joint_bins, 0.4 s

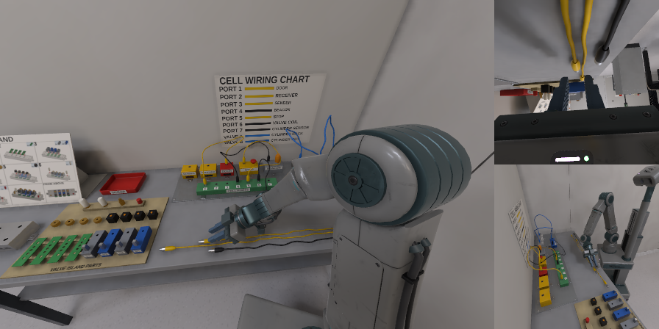R joints -20 15 16 136 80 49 37, 271 361 44, -29 76 -58, -93 -36 0, 23. Torso joints 373. Base. Head 14 37. Camera 7 172 579, 77 20 -61, 25 -97 0

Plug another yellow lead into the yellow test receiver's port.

122 140 133 127 143 118 115 52 128 128 128 128 128 128
